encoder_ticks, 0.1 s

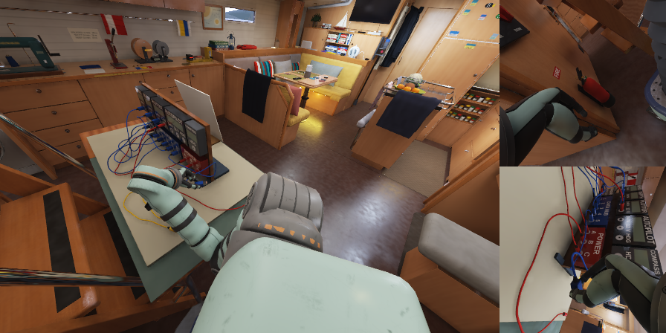R joints 19 1 14 124 -4 -147 50, 326 -421 958, -53 -41 -74, 61 -79 0, 4, tips 15 28 104, 13 51 106, 6 38 52. L joints -27 31 -23 75 5 3 16, 130 339 537, 0 0 -100, -99 17 0, 13, tips 13 -21 105, 13 -57 105, 5 -37 62. Torso joints 280. Base. Head -72 40. Camera 62 -80 1415, 17 -73 -66, -95 -30 8
2262,2055,2202,3458,2007,379,2619,4,15,28,104,13,51,106,6,38,52,1740,2398,1782,2898,2110,2082,2235,13,13,-21,105,13,-57,105,5,-37,62,280,0,0,2048,1224,2506

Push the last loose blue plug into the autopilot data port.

2327,2061,2181,3402,2019,357,2634,0,15,38,101,15,41,103,6,37,53,1742,2397,1781,2894,2110,2084,2235,13,13,-21,105,13,-57,105,5,-37,63,280,0,0,2048,1224,2506
